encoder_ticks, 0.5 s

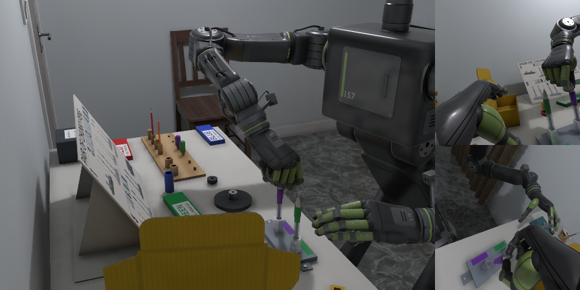R joints 95 27 -102 103 116 -50 -43, 380 22 122, 1 0 -100, -29 96 -1, 1, tips 18 34 106, 19 57 107, 6 44 64, -10 42 57, -22 42 52. L joints -14 13 23 127 83 -58 -26, 397 201 121, 42 -67 -61, -74 14 -66, 96, tips 15 12 123, 21 -106 124, 4 -106 125, -13 -107 122, -28 -104 102. Torso joints 392. Base. Camera 967 656 600, -51 -76 -40, -83 56 -1
3129,2359,887,3223,3369,1484,1563,1,18,34,106,19,57,107,6,44,64,-10,42,57,-22,42,52,1886,2199,2311,3497,2990,1393,1751,96,15,12,123,21,-106,124,4,-106,125,-13,-107,122,-28,-104,102,392,0,0,2048

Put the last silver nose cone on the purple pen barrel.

3263,2370,736,3383,2997,1673,2264,0,19,44,102,20,48,103,6,45,63,-10,42,57,-22,42,51,1886,2200,2311,3498,2989,1392,1752,96,15,12,123,21,-106,124,4,-106,125,-13,-107,122,-28,-104,102,392,0,0,2048
